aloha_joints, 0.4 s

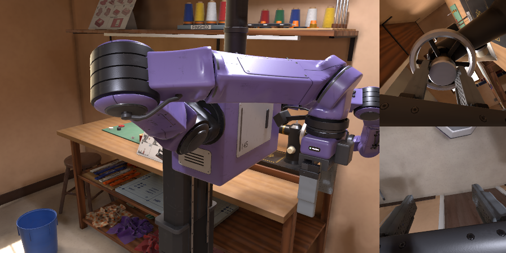R joints 152 58 49 129 -27 -102 90, 369 -210 1153, 0 0 -100, 0 100 0, 94. L joints 92 19 -49 85 15 -97 -152, 108 619 1005, -100 1 0, 0 -69 -72, 45. Torso joints 822. Base. Camera 519 -765 1445, -61 74 -29, 77 63 1
[1.604, 0.338, -0.850, 1.489, 0.265, -1.693, -2.651, 0.48, 2.646, 1.016, 0.855, 2.252, -0.472, -1.778, 1.563, 1.00, 0.822, 0.000, 0.000, 0.000]

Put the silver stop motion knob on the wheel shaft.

[1.584, 0.324, -0.866, 1.488, 0.292, -1.686, -2.579, 0.64, 2.643, 1.014, 0.856, 2.249, -0.473, -1.777, 1.561, 1.00, 0.822, 0.000, 0.000, 0.001]
